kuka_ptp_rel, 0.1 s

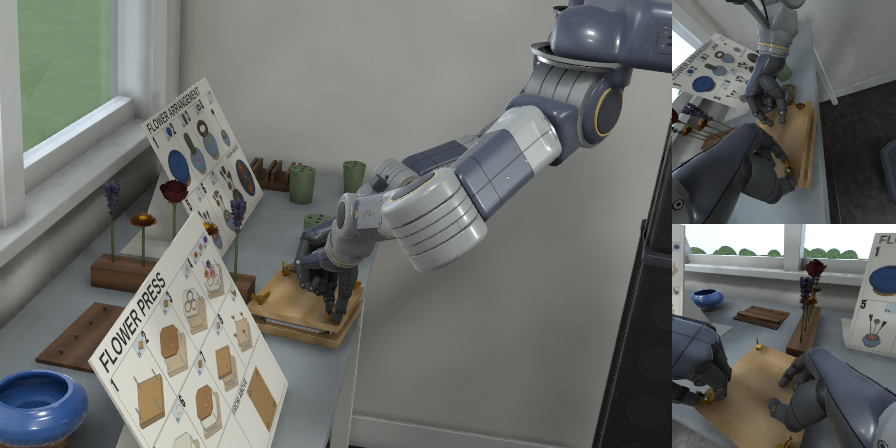R joints 49 40 -106 91 28 -31 63, 450 30 56, -9 57 -82, 98 17 1, 10, tips 20 28 123, 17 62 123, 7 44 73, -10 41 65, -21 39 58. L joints 62 69 -124 106 52 -30 9, 391 123 62, 0 1 -100, -60 80 0, 8, tips 15 -30 124, 15 -64 126, 6 -43 74, -10 -40 66, -21 -39 60. Torso joints 656. Base. Camera 73 1392 730, 23 -90 -37, -96 -28 9

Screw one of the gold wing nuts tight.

R: GRIP(21.0)
L: PTP_REL {A1 -2.92, A2 3.49, A3 -2.00, A4 -1.52, A5 10.27, A6 3.95, A7 -9.31}
L: GRIP(7.5)
